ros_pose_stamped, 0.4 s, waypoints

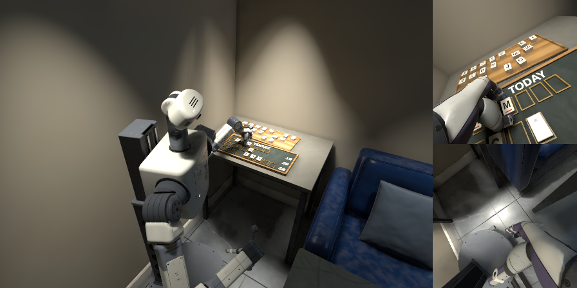R 285 -30 622, -74 26 -62, 68 25 -70, 96, tips 15 -12 123, 21 106 124, 4 106 125, -13 107 122, -28 104 102. L 238 687 792, 20 -5 -98, -33 -94 -2, 23, tips 15 -20 124, 15 -72 125, 6 -45 63, -10 -42 56, -22 -42 51. Base. Camera 371 -681 1672, -21 81 -54, 97 24 -2
right_pose: {position: {x: 0.2855, y: -0.0301, z: 0.6223}, orientation: {x: -0.593, y: -0.678, z: 0.159, w: 0.405}}
right_gripper: {position: 0.0960}
right_thumb: {thumb_x: 0.0149, thumb_y: -0.0120, thumb_z: 0.1231}
right_index: {index_x: 0.0211, index_y: 0.1056, index_z: 0.1242}
right_middle: {middle_x: 0.0039, middle_y: 0.1063, middle_z: 0.1253}
right_ring: {ring_x: -0.0125, ring_y: 0.1067, ring_z: 0.1216}
right_little: {little_x: -0.0282, little_y: 0.1044, little_z: 0.1022}
left_pose: {position: {x: 0.2384, y: 0.6867, z: 0.7919}, orientation: {x: 0.980, y: -0.168, z: 0.106, w: 0.008}}
left_gripper: {position: 0.0231}
left_thumb: {thumb_x: 0.0148, thumb_y: -0.0205, thumb_z: 0.1241}
left_index: {index_x: 0.0147, index_y: -0.0723, index_z: 0.1250}
left_middle: {middle_x: 0.0062, middle_y: -0.0448, middle_z: 0.0628}
left_ring: {ring_x: -0.0102, ring_y: -0.0418, ring_z: 0.0560}
left_little: {little_x: -0.0220, little_y: -0.0419, little_z: 0.0507}
base: {forward: 0.0000, left: 0.0000, turn_left: 0.000}

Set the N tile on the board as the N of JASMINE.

left_pose: {position: {x: 0.2502, y: 0.7047, z: 0.8214}, orientation: {x: 0.979, y: -0.186, z: 0.086, w: -0.003}}
left_gripper: {position: 0.0182}
left_thumb: {thumb_x: 0.0147, thumb_y: -0.0221, thumb_z: 0.1241}
left_index: {index_x: 0.0148, index_y: -0.0718, index_z: 0.1250}
left_middle: {middle_x: 0.0062, middle_y: -0.0438, middle_z: 0.0738}
left_ring: {ring_x: -0.0102, ring_y: -0.0398, ring_z: 0.0650}
left_little: {little_x: -0.0210, little_y: -0.0389, little_z: 0.0587}
base: {forward: 0.0001, left: 0.0000, turn_left: 0.000}
